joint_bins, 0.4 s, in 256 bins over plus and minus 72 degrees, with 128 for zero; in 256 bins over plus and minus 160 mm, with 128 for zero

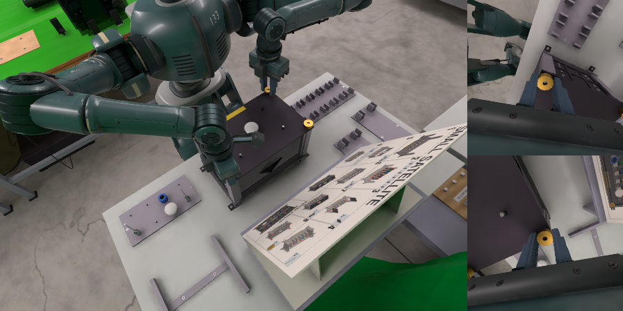R joints 126 34 -124 105 -64 69 163, 445 -144 193, 3 3 -100, 97 -24 2, 24. L joints 98 43 -82 139 -76 94 -163, 271 128 192, 0 0 -100, 98 18 0, 24. Torso joints 363. Base. Camera 731 -255 763, -49 23 -84, 57 81 -11

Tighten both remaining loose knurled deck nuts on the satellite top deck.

128 128 128 128 128 128 128 91 128 128 128 128 128 128 128 91 128 128 128 128
